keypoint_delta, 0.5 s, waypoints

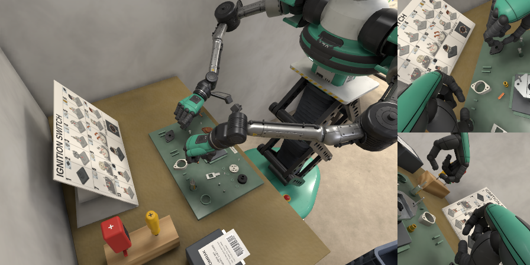R -57 655 611, -45 79 -42, -30 -58 -76, 2, tips 17 34 107, 19 59 108, 6 44 74, -10 40 66, -21 39 60. L 3 627 453, 0 100 0, 95 0 -30, 3, tips 18 -34 106, 19 -60 108, 6 -43 74, -10 -40 66, -21 -39 60. Base. Camera 745, 0 74 67, 100 0 0

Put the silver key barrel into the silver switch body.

R500500500497497498500502504t500500500i500500500m500500501r500500500l501500500 L501499500504501499495501502t500500500i500500500m500500500r500500500l500500500
